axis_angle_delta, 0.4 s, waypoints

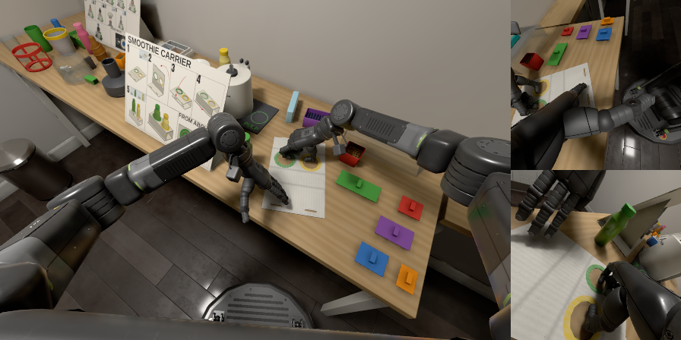R 548 -105 2, -1 -1 -100, 11 99 -1, 25, tips 16 19 107, 17 75 107, 6 43 74, -10 40 66, -21 39 60. L 364 40 44, -27 27 -92, -11 95 30, 96, tips 112 -17 71, 27 -145 95, 4 -153 102, -17 -145 97, -23 -33 62. Base. Camera 82 4 606, 57 4 -82, 6 -100 0

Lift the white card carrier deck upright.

right position: 0.0 0.0 -0.8; rotation: 0.11 -0.99 0.00 0.4; gripper: 2.6; thumb: 0.1 -0.1 0.0; index: -0.1 0.1 0.1; middle: 0.0 0.0 0.1; ring: 0.0 0.0 0.0; little: 0.0 0.0 -0.1
left position: 0.1 -0.1 -0.8; rotation: -0.85 -0.48 0.22 0.1; thumb: 0.0 0.0 0.0; index: 0.0 0.1 0.1; middle: 0.0 0.0 0.0; ring: 0.0 0.1 0.0; little: 0.0 0.0 0.1
